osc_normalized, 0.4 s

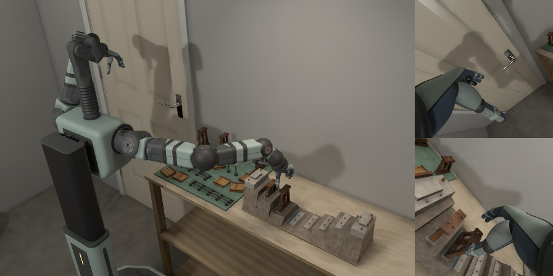R 430 -656 1027, 1 0 -100, 100 -7 1, 70, tips 13 -2 104, 20 80 105, 5 80 105, -8 34 55. L 482 325 1309, 0 0 -100, -100 0 0, 81, tips 13 10 103, 18 -89 104, 3 -89 105, -11 -90 102. Base. Camera -828 -1264 2092, 67 53 -52, 59 -81 -6

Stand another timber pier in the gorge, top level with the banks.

[0.214, 0.548, 0.089, 0.000, 0.000, 0.000, -0.73, 0.000, 0.000, 0.000, 0.000, 0.000, 0.000, 0.000, 0.000, 0.000, 0.000, 0.000, 0.000, 0.000, 0.000, 0.000, 0.000, 0.000, 0.000, -1.00, 0.000, 0.000, 0.000, 0.000, 0.000, 0.000, 0.000, 0.000, 0.000, 0.000, 0.000, 0.000, 0.000, 0.000, 0.000]
